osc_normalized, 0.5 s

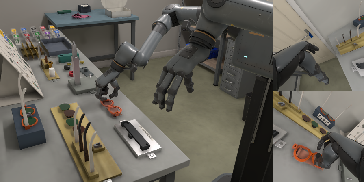R 497 -468 52, -5 1 -100, 95 -30 -5, 4, tips 17 30 107, 25 59 107, 6 43 74, -13 41 65. L 583 -20 291, 0 0 -100, -100 0 0, 96, tips 17 13 122, 29 -106 123, 6 -107 125, -18 -107 121. Camera 1063 381 618, -58 -67 -46, -76 64 2

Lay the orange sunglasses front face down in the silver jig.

[-0.003, -0.001, -0.060, 0.000, 0.000, 0.000, 0.83, -0.008, -0.042, 0.018, 0.010, 0.062, 0.029, 0.000, 0.007, 0.018, 0.000, 0.001, 0.027, 0.000, 0.000, 0.000, 0.000, 0.000, 0.000, -1.00, 0.000, 0.000, 0.000, 0.000, 0.000, 0.000, 0.000, 0.000, 0.000, 0.000, 0.000, 0.000]
